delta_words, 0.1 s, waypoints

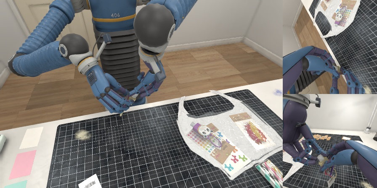R -48 376 374, 69 72 7, 9 1 -100, 30, tips 14 16 145, 23 61 142, 5 60 142, -11 68 138. L -20 355 377, -57 82 -2, -70 -50 -51, 34, tips 15 -17 144, 23 -66 143, 6 -66 142, -9 -31 70. Camera 1290, -1 69 72, 100 1 0

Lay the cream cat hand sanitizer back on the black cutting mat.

R near 1 tipaway 0 close 15t502533499i498483494m500488494r500495499 L right 1 tipnear 9 cw 13 tipright 1 open 1t500500500i501499499m500500500r500500500
